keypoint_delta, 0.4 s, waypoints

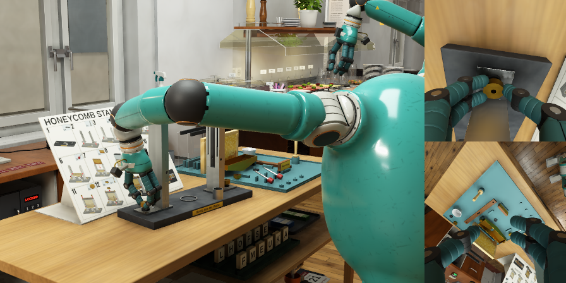R 421 114 1881, -29 95 10, 27 18 -95, 38, tips 0 -28 145, 12 27 147, -12 27 147. L -177 427 1372, 16 97 17, -79 2 62, 17, tips 0 17 145, 12 -16 145, -12 -18 146. Base. Camera 480, 0 19 98, 100 0 0

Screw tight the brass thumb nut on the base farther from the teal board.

R500500500498499503501501495t500500500i500500500m500500500 L501499501524494516474508480t500502500i500498500m500498500 B500500500
